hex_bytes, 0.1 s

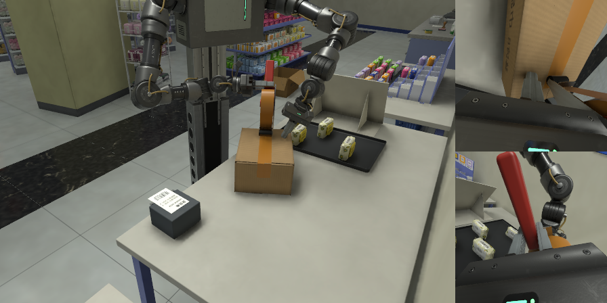R 175 400 1238, 99 -1 -13, -11 -61 -78, 22. L 228 565 1131, -43 90 -2, -90 -42 12, 0. Base. Camera 1494, 0 49 87, 100 0 0

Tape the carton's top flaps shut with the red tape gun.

8897167FE7FE7FC773FFF800800800800800800FD9800800800
